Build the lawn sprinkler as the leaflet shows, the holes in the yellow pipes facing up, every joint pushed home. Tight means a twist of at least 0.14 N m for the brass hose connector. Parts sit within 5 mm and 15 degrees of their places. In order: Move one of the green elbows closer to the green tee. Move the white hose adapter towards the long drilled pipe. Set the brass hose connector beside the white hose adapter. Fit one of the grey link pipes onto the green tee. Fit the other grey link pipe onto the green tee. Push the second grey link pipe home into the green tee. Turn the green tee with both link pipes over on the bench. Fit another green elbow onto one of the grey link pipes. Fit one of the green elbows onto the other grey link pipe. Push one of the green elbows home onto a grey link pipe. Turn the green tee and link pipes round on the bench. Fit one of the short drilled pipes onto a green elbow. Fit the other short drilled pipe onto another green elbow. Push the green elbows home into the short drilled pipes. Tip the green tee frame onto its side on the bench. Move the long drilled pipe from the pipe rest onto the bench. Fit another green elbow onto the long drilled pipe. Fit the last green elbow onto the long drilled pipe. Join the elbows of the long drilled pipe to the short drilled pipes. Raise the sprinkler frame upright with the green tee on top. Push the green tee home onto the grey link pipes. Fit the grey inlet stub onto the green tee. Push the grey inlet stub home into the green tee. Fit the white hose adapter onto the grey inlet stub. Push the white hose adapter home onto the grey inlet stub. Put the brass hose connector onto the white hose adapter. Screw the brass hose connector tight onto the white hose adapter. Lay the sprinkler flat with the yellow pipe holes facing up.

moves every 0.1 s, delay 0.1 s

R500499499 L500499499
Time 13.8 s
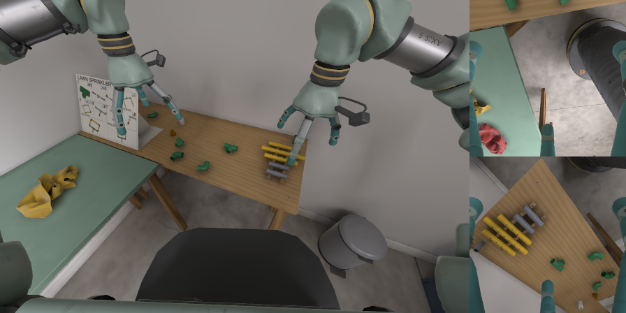C547 R545570326500600500400500502142t500418647i571541647m429541647e608532303 L442563344500600500600500498142t500582647i571459647m429459647e393522296 E502546

R500496499 L500496499
R500489499e499491501 L500489499e502491502
R500480498e499482501 L501479499e502481502
R500471498e500473501 L501471498e502473502
R501468498e500470501 L501468498e502470502
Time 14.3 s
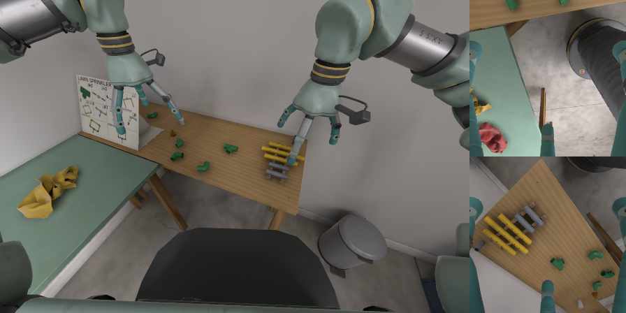C547 R545569326500600500400500502142t500418647i571541647m429541647e608532303 L442562344500600500600500498142t500582647i571459647m429459647e393522296 E502546

R501472498e500473501 L500471498e501473502
R501479499e500480501 L500479499e501480502
hold
hold
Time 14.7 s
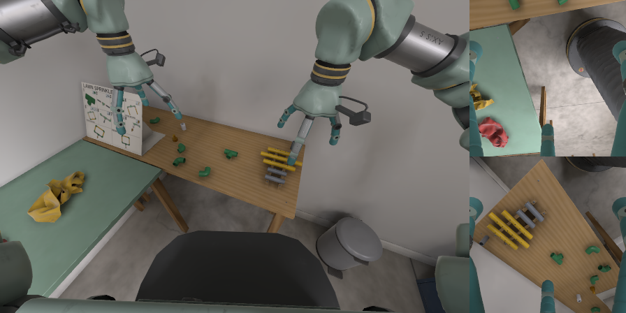C547 R545570326500600500400500502142t500418647i571541647m429541647e608532303 L442562344500600500600500498142t500582647i571459647m429459647e393522296 E502546

hold
hold
hold
hold
B502500504
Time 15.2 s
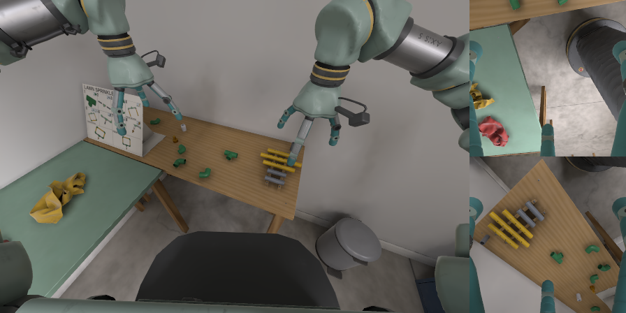C547 R546570326500600500400500502142t500418647i571541647m429541647e608532303 L442563344500600500600500498142t500582647i571459647m429459647e393522296 E502546

B507501512
B512501522
B517502530
B522503539
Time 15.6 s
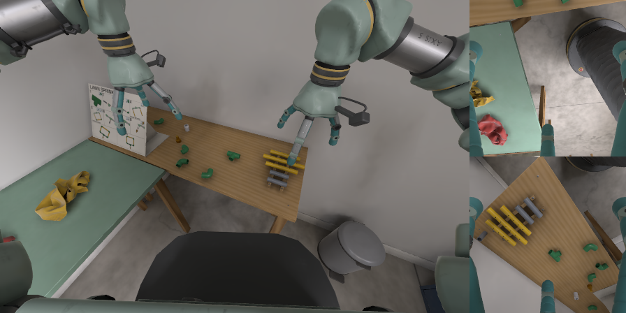C547 R545570327500600500400500502142t500418647i571541647m429541647e608532304 L442563344500600500600500498142t500582647i571459647m429459647e392522298 E502546

B527504547
B531504555
B534505561
B537506567
